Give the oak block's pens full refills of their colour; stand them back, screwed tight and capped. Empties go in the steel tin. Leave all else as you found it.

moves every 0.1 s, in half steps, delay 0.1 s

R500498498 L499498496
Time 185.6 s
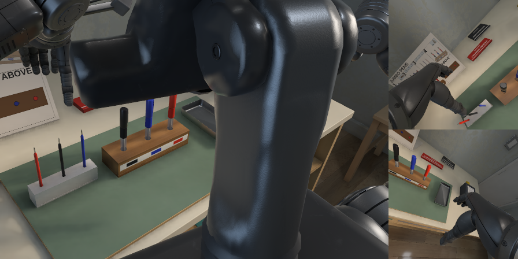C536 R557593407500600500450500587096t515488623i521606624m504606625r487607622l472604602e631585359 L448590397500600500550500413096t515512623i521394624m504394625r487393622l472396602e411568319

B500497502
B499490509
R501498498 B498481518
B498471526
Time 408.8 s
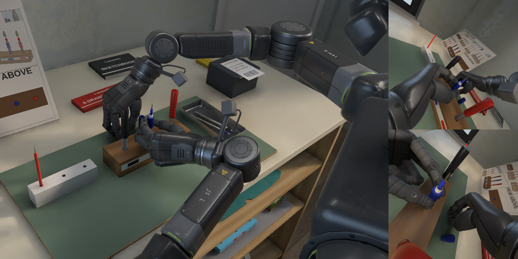C536 R473637424500600500421500439005t515536625i524556627m506556626r490541566l478539559e567584454 L490620411454521586588499548008t515465624i524443625m506441625r490457556l478458551e495638322

Rt501512496i498496497m500497497r500500497l501500497
Rt502513496i498495498m500495498
R500482498i499494498r500500497
R500464498500496500500i499492497r500500497l501501498e496480499
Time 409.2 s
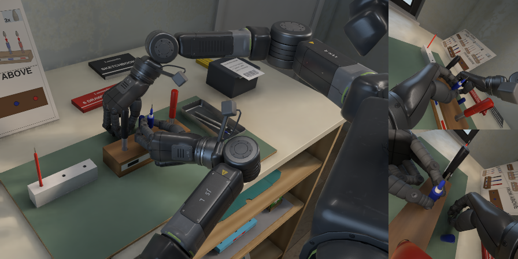C536 R473637424500600500421500439003t515538624i524556626m506556625r490541563l479539557e567584454 L490620411454521586588500548008t515465624i524443625m506441625r490457556l478458551e495638322

R499438496500486500500m499495498l501501498 Lt501482494
R501422496500476500500r500500497l500500498
R501404496500466500500l500500498
R501394498501460498500r500501497l500500498
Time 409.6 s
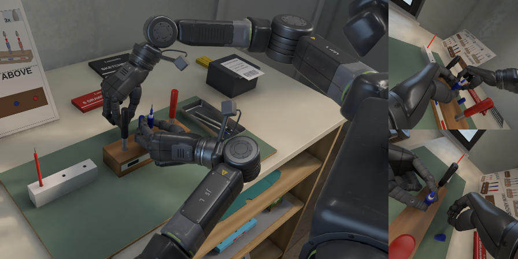C536 R473626424499600500427500432001t515538624i525555626m506554625r490540561l479540555e565580454 L490620411454521586588500548008t515465624i524443625m506441625r490457556l478458551e495638322

R501386498501456498500e456454472
R502388493500452500500r500501498l500501498e452450467
R516414483500436500500e454464464
R534448473500420498500t501510496i498494498r500501498e448482464
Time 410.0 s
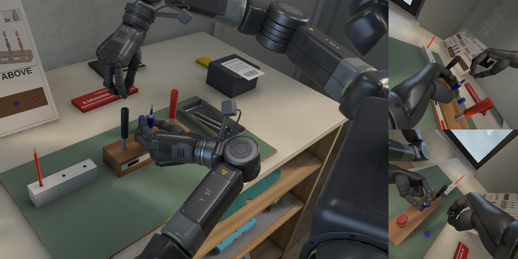C536 R474602423499600500455500411001t515539624i525555626m506554625r490541557l479541552e555570447 L490620411453521586588499548008t514465624i524443625m506441625r490457556l478458551e495638322

R545478466501412498500e457494468
R548492463500410500500e462500472
R550500463500410500500e467502475
R548504463501414498500e471504476
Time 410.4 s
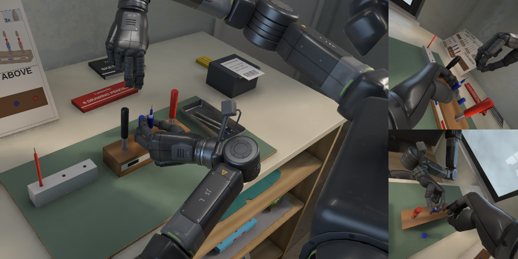C536 R481598418499600500508500400001t516539624i525556626m506554625r490542556l478541551e549569443 L490620411453521586588499548008t514465624i524443625m506441625r490457556l478458551e495638322

R538516470501434498500e482502484
R524532480501460498500e492502494
R512544491501482498500e498510500
R505544497e501518504
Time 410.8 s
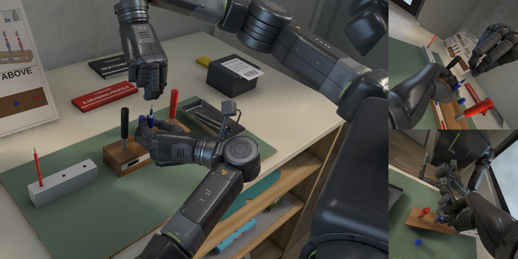C536 R489601412499600500551500414001t516539624i525556626m506554625r490542556l478541551e546569440 L490620411454521586588499548008t514465624i524443625m506441625r490457556l478458551e495638322

R501536498e501518504
R501524498500500500500
R501512498
hold
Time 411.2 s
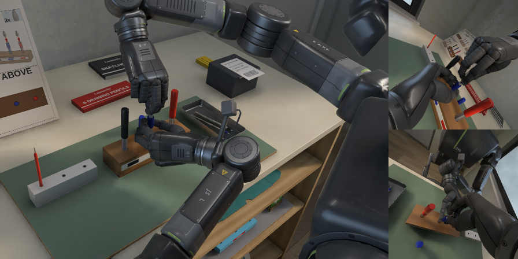C536 R489609412500600500554500416001t516539624i525556626m506554625r490542556l478541551e547572441 L490620411454521586588499548008t514465624i524443625m506441625r490457556l478458551e495638322

hold
hold
hold
R500498498500502500500
R497500497500504500500
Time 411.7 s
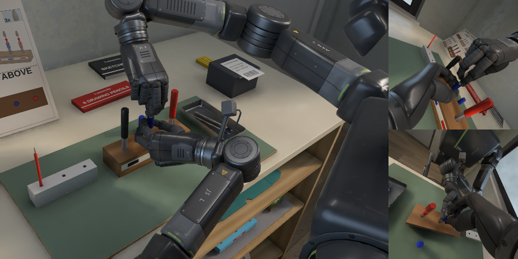C536 R489610412500600500554500416001t516539624i525556626m506554625r490542556l478541551e547573441 L490620411454521586588499548008t514465624i524443625m506441625r490457556l478458551e495638322

R499500494500504500500 Lt500482494
R500500494
R503500495500504500500
R505500497
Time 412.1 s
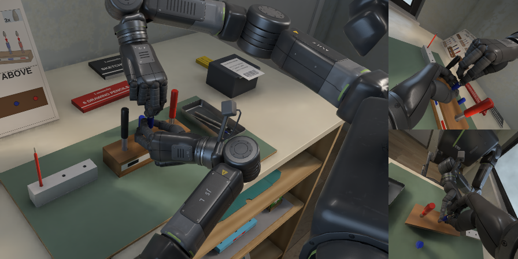C536 R489610412500600500552500415001t516539624i525556626m506554625r490542556l478541551e547573441 L490620411454521586588499548008t514465624i524443625m506441625r490457556l478458551e495638322

R505500497500504500500
R506498499
R504498501500504500500
R502500501
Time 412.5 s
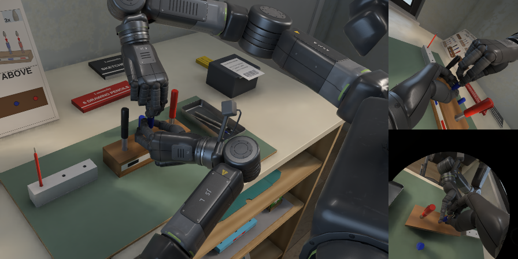C536 R490610412500600500550500413001t516539624i525556626m505554625r490542556l478541551e548573442 L490620411454521586588499548008t514465624i524443625m506441625r490457556l478458551e495638322

R500500502500504500500
R498498500
R496498499502504500500
R495500497502504500500
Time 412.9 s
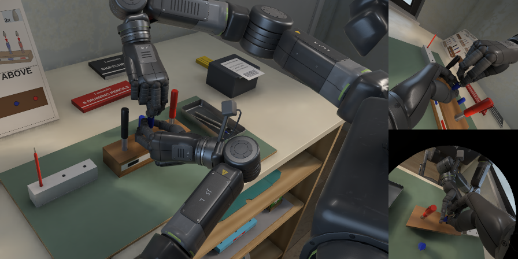C536 R490610413500600500548500412001t516539623i525556626m505554625r490542556l478541551e548573443 L490620411454521586588499548009t514466624i524443625m506441625r490457556l478458551e495638322

hold
R499498494500504500500
R500496494
R502498493500504502500
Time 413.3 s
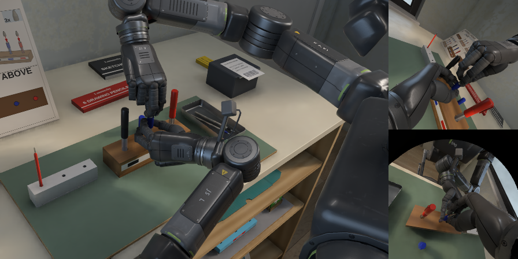C536 R489610412500600500546500411000t516540623i525556626m505554625r490542556l478541551e548573443 L490620411453521586588499548008t514465624i524443625m506441625r490457556l478458551e495638322

R503500495t500507498r499501500l500501500
R503500497500504500500
R503500497
R501500498500504500500
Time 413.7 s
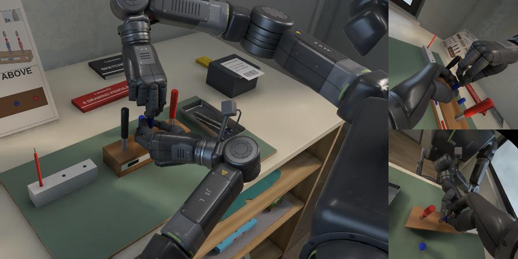C536 R489611412500600500543500410001t516539624i525555626m505553625r490543556l478542551e549574443 L490620411454521586588499548008t514465624i524443625m506441625r490457556l478458551e495638322

hold
R501498498500502500500t500510497
R501498498500502500500
hold
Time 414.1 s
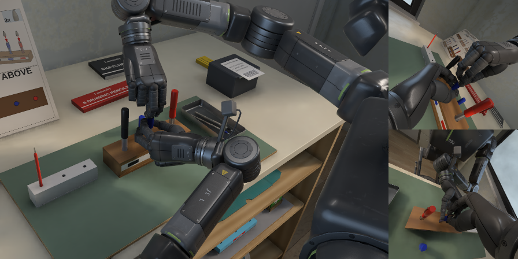C536 R489611412500600500541500409001t516538624i524555626m505553625r490543556l478542551e550574444 L490620411454521586588499548008t514465624i524443625m506441625r490457556l478458551e495638322

hold
R501500498500510500500
R501500498500528500500
R502500500500550500500
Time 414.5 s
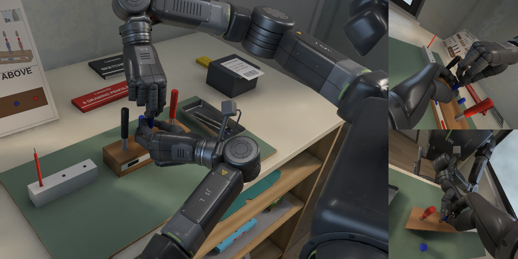C536 R489611412500600500536500407001t516538624i524555626m505553625r490543556l478542551e552574445 L490620411454521586588499548008t514465624i524443625m506441625r490457556l478458551e495638322

R502500500500568500500
R501500498500582500500
R503500497500592502500
R503498497500598502500
